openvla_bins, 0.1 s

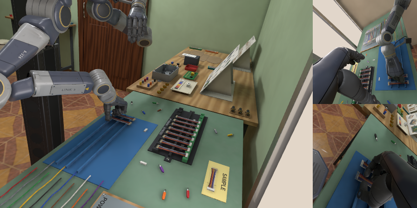R -185 63 924, -11 88 46, 37 -39 84, 2, tips 18 34 107, 18 60 108, 7 43 74, -10 40 66, -22 39 60. L -102 -267 909, -11 98 19, -8 -20 98, 96, tips 15 12 123, 21 -106 124, 4 -106 125, -13 -107 122, -28 -104 102. Base. Camera 490, 12 -89 -44

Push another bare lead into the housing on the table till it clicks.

128 128 128 128 128 128 0 129 133 125 129 123 125 128 128 127 128 128 127 129 129 127 128 128 128 128 128 128 255 128 128 128 128 128 128 128 128 128 128 128 128 128 128 128 128 128 128
